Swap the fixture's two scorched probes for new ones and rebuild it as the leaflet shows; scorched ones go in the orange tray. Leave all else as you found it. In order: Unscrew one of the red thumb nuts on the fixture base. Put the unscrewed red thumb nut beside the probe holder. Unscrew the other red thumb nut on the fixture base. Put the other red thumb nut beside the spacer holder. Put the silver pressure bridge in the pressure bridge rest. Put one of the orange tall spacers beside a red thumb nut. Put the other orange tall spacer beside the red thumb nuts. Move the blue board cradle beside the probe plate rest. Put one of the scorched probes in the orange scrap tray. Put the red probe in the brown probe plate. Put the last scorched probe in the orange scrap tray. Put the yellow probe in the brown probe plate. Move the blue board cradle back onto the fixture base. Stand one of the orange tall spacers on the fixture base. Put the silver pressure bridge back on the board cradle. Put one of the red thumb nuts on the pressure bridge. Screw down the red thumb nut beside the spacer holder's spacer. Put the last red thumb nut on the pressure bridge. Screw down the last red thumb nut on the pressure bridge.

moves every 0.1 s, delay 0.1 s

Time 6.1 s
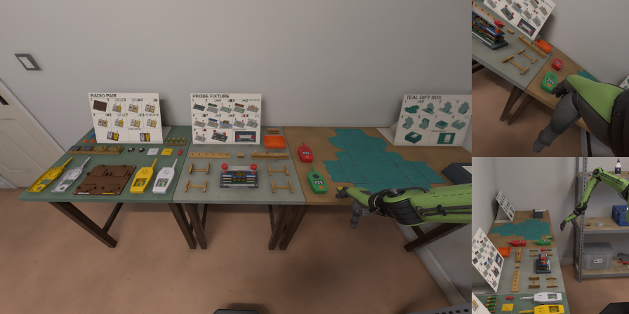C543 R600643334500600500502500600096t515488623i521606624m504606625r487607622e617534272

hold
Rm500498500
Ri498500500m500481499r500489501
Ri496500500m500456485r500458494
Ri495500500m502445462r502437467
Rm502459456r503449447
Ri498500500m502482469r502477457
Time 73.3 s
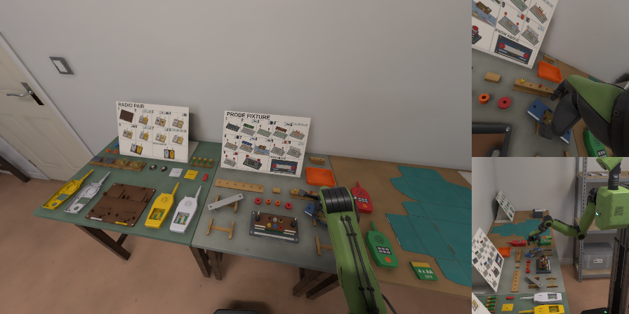C543 R574647339500600500551500586034t515515624i515585625m506544574r490540566e571633253

R458489497500482500500t500509500i500488500
R459495497499482500500t500508500i500488500
R459499496499481500500t500508500i500488500
R458501496500481500500t500509500i500488500
R458503496501482501500t500503499i500495499r500500499
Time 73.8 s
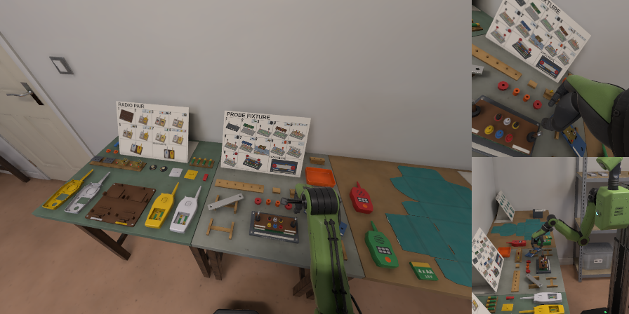C543 R552644337500600500518500598012t515528625i515566626m506543574r490540566e553637253

R460508496501483501500t500501500i500496500r500499500
R463516494501484500500t500502499i500496499r500499500
R470518495502487500500t500508498i501490498m500500498r500500498
R480515497502492500500t499500500i500499500m501500500r500501500
R489510498t500504499i500496499m500500499r500501499
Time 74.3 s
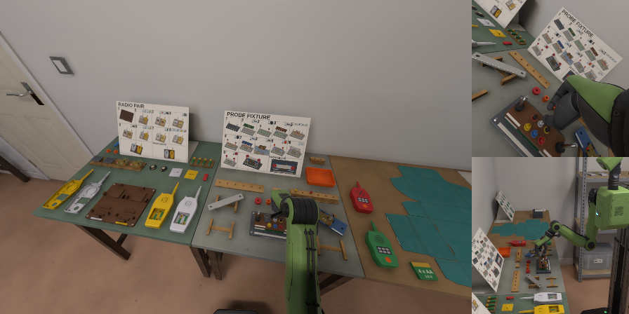C543 R535651335500600503492497600001t515534623i516557624m506544573r490540565e537638247

R495505499501499501500t500498501i499504501m500500501r500500501
Rt501502500i501497500
R500500500500500500500t500498501i499503501
hold
hold
Ri500502500
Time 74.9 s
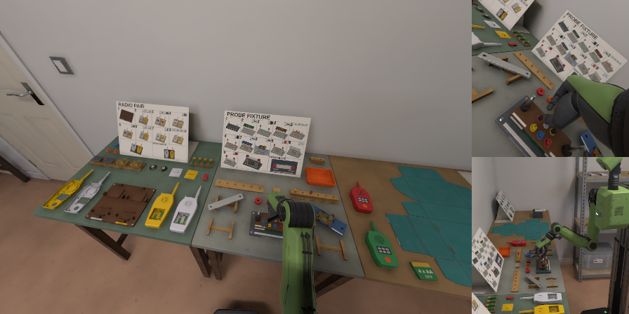C543 R534652335500600503491497600005t515533624i516560625m506544574r490540566e536639245

hold
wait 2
R500504500
R500509501
R499515501
R499518502
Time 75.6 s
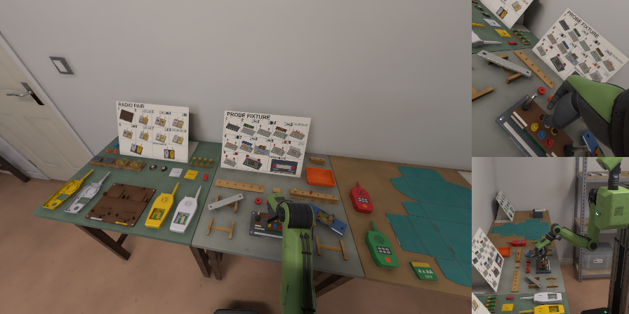C543 R534656335500600503491497600005t515532624i516561625m506544574r490540566e536639244

R500514501500501500500
R500509500t500504500i500497500
R500505499t500505500i500496500
Ri500496500
Rt500499500i501495500
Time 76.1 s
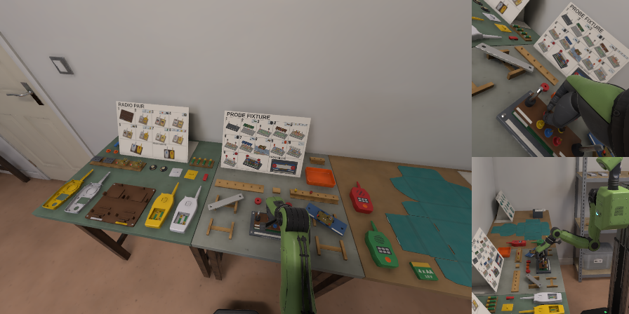C543 R534660335499600503492497600001t515535625i516559626m506544574r490540566e536639242

R500501500t500503499i500496499
Rt501508497i501493497m500500498r500500498
Rt501513496i501491496m500500497r500500497
Rm500500497
Rm500500497r500500497
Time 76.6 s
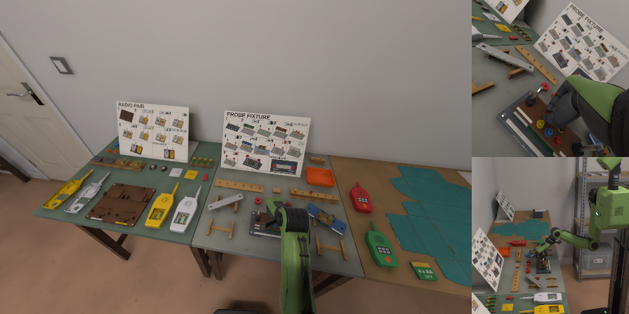C543 R534660335499600503492497600000t515536624i516557625m506544572r490540563e536639242

Ri502490497m500500497r500500497
Rm500500497
R500500500t502510497i502491497m500500497r500501497
R500497500t502509497i501492497m500500497
R500493500t502508498m500500497r500501497
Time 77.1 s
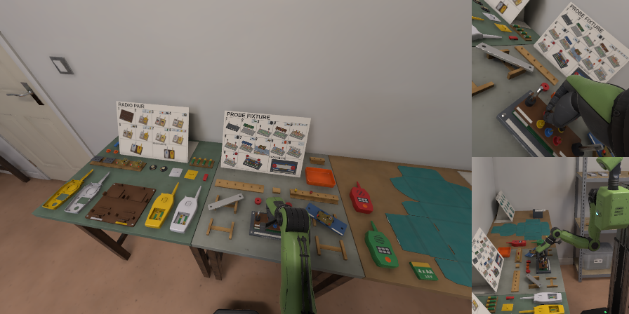C543 R534660335499600503492497600000t515536624i517557625m506544567r490541559e536639242

R500488500t501508498i500493498m500500497
R500484500t501507498m500500497r500501498
R501478501i501494498m500501498
R503475504
R511480511501503499500r500501500
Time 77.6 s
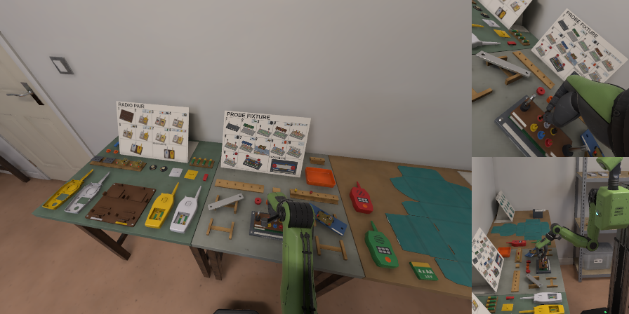C543 R535650336499600503492497600000t515536624i516557625m507545563r490542556e537638247

R521488518503507498500
R531496526504510498500
R539500532505511498500t501506498m500500501r500500501
R542502535506511497500
R542503535506511497500
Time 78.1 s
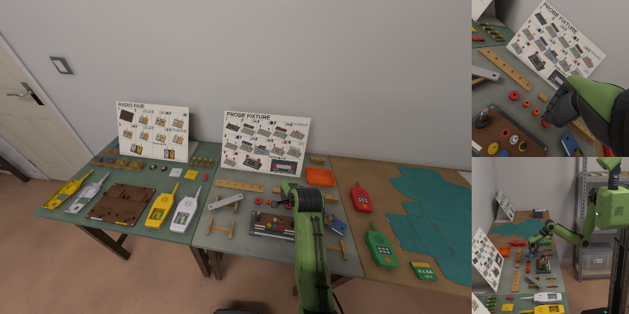C543 R551648351504599510509489599000t515536624i516557625m507545564r490543557e551636257

R543503535506510498500
R543502535506509498500
R543502535506508497500
R544503535507507497500
R544503535507506497500
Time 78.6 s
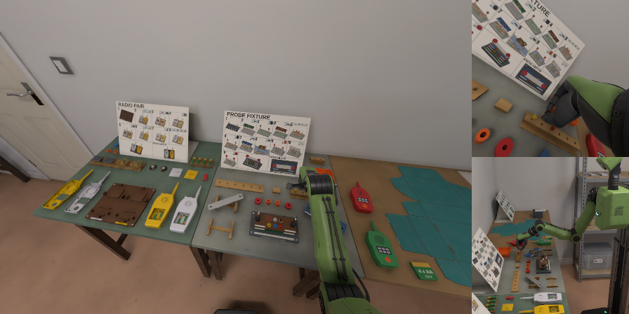C543 R574649370511597520524478595000t515536624i516557625m507545564r490543557e565630268

R543503535506505497500
R542504534506504497500
R540508533506504498500
R535516529505503498500
R527522524
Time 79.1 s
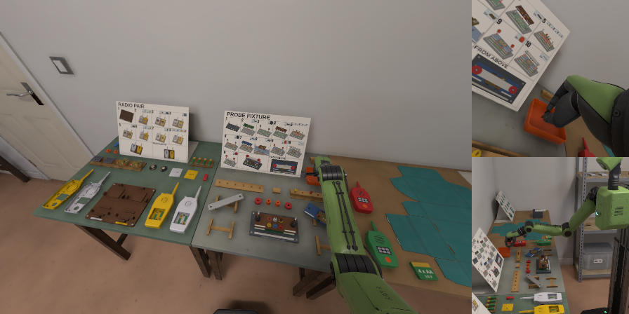C543 R596654389516595528530468590000t515536624i516557625m507545564r490543557e571620281

R519525517502500499500
R512524512
R506519506
R501511501t501505499i501496499
R500506499t500502500i500499500
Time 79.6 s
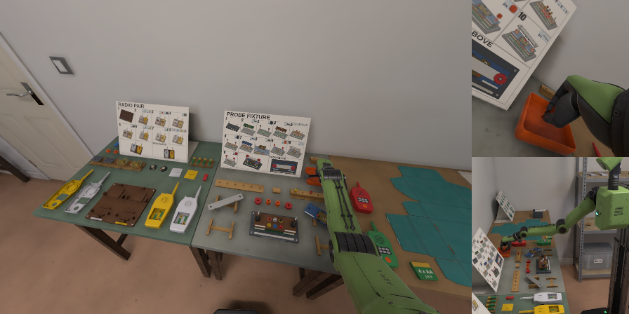C543 R602664395517594529530467589000t515536624i516557625m507545564r490543557e571615288

R500503499t500499500i500501500
Rt500498500i500502500
Rt500496500i499503500
Rt500496500i499504500
Rm500500502r500499502
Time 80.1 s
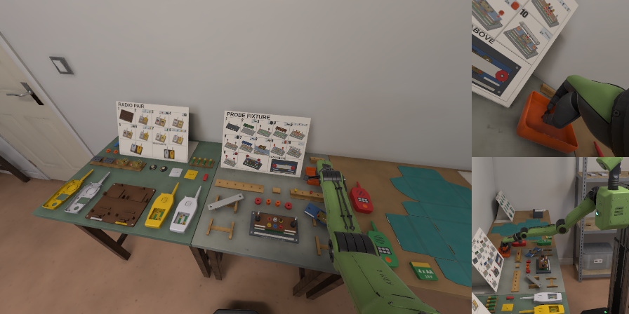C543 R602665395517594529530467589006t515532624i516561626m507545564r490543557e571615288

Rm500498504r500499505
R499497500t500499500i500501500m500499503r500499505
R499492499i500501500m500498505r500499505
R499485497r500499504
R497479495498500499500m500499504r500499503
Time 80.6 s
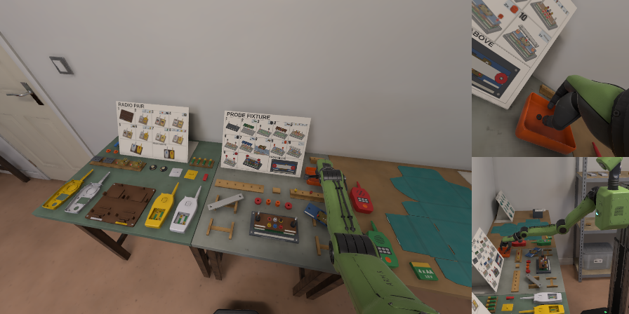C543 R601662394517594529530467589008t515530624i515564626m507543570r490541564e572616286

R493479488495499498500
R487487480492498497500m500500502
R481495472489497497500r500500501
R477499468487495497500m499501502
R477501467486494496500
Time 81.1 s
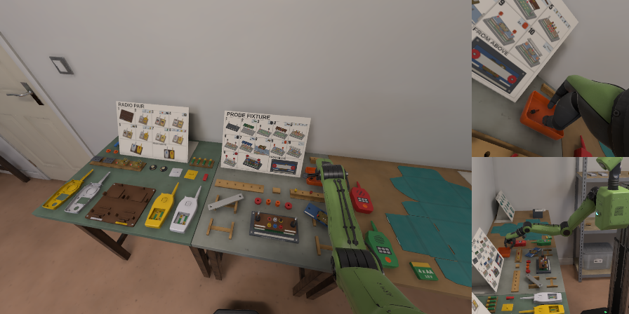C543 R594655382521597515524480595008t515530624i515564626m507542573r490540566e571622278

R478501469486494497500
R482501475488495498500
R488501484492497499500
R493501492495498500500
hold
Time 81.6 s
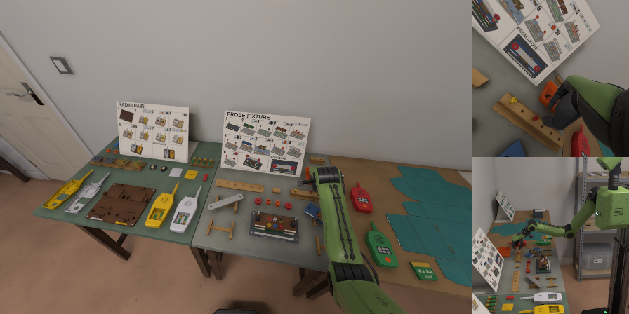C543 R586656369524597500516496599009t515530624i515564626m506543574r490541566e569625274

hold
R499500500500500500500
hold
R500500500
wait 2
R500504500
R500510500
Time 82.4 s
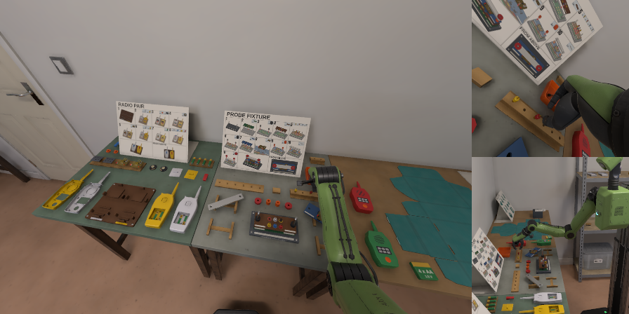C543 R586656369524597499516497599009t515530624i515564626m506543574r490541566e568625274

R500516499500499500500
R501518499
R500515500500499500500
R500510500t500504500i500495500
R500505500t500505500
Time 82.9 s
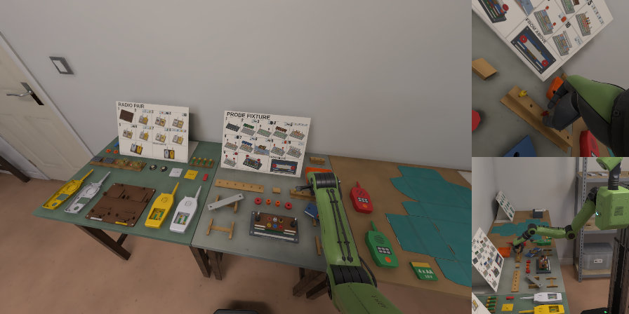C543 R586664369524597500515497599008t515531624i516563626m506543574r490541566e568626273

R500502501t500505500i500494500
Rt500505500i501494500
Rt500505500i501494500
Rt500503499i500496499
Rt501507497i501493497m500500498r500500498
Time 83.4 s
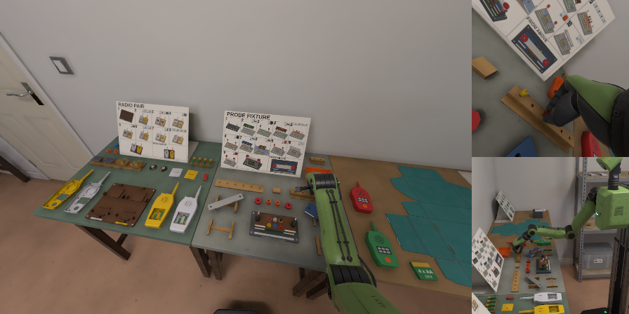C543 R587665369524597500515497599000t515535625i516558627m506543574r490541566e568626273

Rt501511496i502489495m501500497r500500497
Rt501512496
Rt501512496i502489496m500500497r500500497
Rm500500497r500500497
Rt501511497m500500497
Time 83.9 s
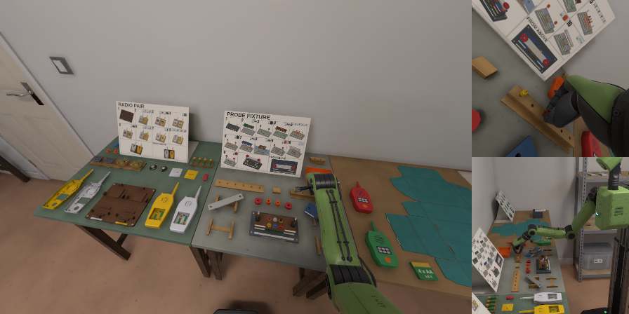C543 R586665369524597500515497599000t515536624i516557625m506543570r490541562e568626273

R500497500t501510497i501490497m500500497r500500497
R500494500t501509497i501491497m500500497
R500492500m500500497r500501497
R500491500t501508497i501492497m500500497
R500487500500501500500t501508498r500501498
